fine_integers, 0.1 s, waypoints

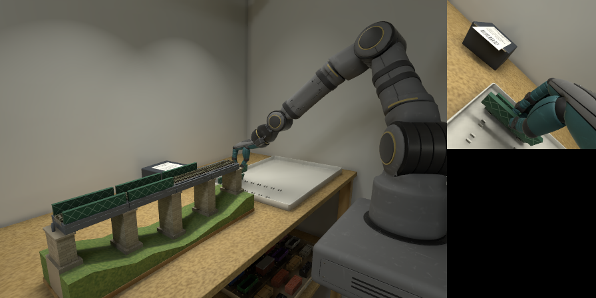R 552 -84 910, 16 9 -98, 99 1 17, 0, tips 12 32 104, 18 45 106, 3 45 105. Base. Camera 6 622 1181, 64 -74 -23, -76 -65 -1
55207,-8383,91018,21501,21968,2748,21,1242,3217,10402,1821,4458,10567,300,4537,10492,0,0,0

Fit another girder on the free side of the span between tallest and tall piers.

56320,-1249,98675,20935,21502,3077,0,1451,4432,9989,1711,3567,10217,334,4159,10319,-19,9,0
